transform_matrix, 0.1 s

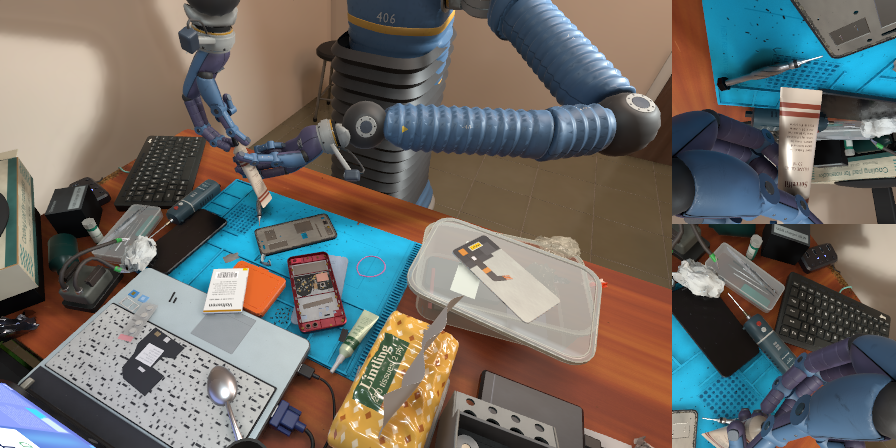R 802 6 178, -2 45 -89, 14 -88 -45, 23, tips 15 23 144, 23 60 142, 6 61 142, -9 32 70. L 805 19 140, 80 -55 23, 18 58 79, 20, tips 16 -20 145, 24 -58 141, 7 -51 143, -9 -36 58. Camera 1224 435 521, -64 -34 -69, -48 88 1
right matrix: 0.989 0.145 -0.023 0.802 0.140 -0.883 0.448 0.006 0.044 -0.446 -0.894 0.178; gripper: 0.023; thumb: 0.015 0.023 0.144; index: 0.023 0.060 0.142; middle: 0.006 0.061 0.142; ring: -0.009 0.032 0.070
left matrix: 0.571 0.179 0.801 0.805 0.595 0.582 -0.554 0.019 -0.565 0.793 0.226 0.140; gripper: 0.020; thumb: 0.016 -0.020 0.145; index: 0.024 -0.058 0.141; middle: 0.007 -0.051 0.143; ring: -0.009 -0.036 0.058

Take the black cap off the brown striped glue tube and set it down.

right matrix: 0.996 0.081 -0.032 0.800 0.087 -0.892 0.444 0.007 0.007 -0.445 -0.896 0.179; index: 0.023 0.061 0.142
left matrix: 0.571 0.179 0.801 0.804 0.596 0.581 -0.555 0.019 -0.565 0.794 0.225 0.139; gripper: 0.005; thumb: 0.015 -0.026 0.145; index: 0.024 -0.059 0.141; middle: 0.005 -0.044 0.139
